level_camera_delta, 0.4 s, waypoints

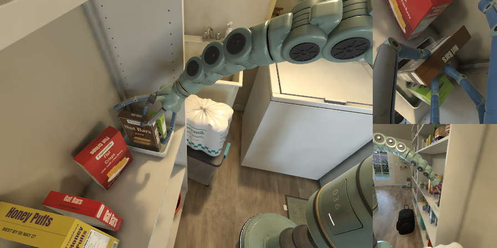R -157 493 434, -68 73 5, 19 11 98, 26, tips 0 -22 191, 102 -33 189, 10 14 190, -11 15 190, -102 -33 190. Camera 676, -1 77 64, 100 1 0

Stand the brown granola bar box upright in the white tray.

R500498500500500500505t500497500i500500500m501503500r498503500l500500500
